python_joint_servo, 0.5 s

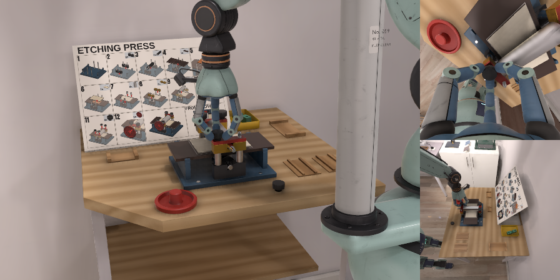R joints -36 24 112 -5 40 113, 361 266 122, 0 -1 -100, 30 -95 0, 22, tips 0 -20 146, 17 9 146, -16 9 146. Torso joints 308. Base. Camera -558 561 482, 89 -27 -36, -30 -95 -2
arm.servo_j([-0.629, 0.421, 1.957, -0.091, 0.696, 1.966])
arm.gripper.move(0.022)
arm.move_thumb(0.000, -0.020, 0.146)
arm.move_index(0.017, 0.009, 0.146)
arm.move_middle(-0.016, 0.009, 0.146)
torso.move(0.308)
base.move(0.000, 0.000, 0.000)

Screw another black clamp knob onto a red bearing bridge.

arm.servo_j([-0.627, 0.421, 1.955, -0.086, 0.700, 2.924])
arm.gripper.move(0.027)
arm.move_thumb(0.000, -0.023, 0.146)
arm.move_index(0.020, 0.011, 0.146)
arm.move_middle(-0.019, 0.012, 0.146)
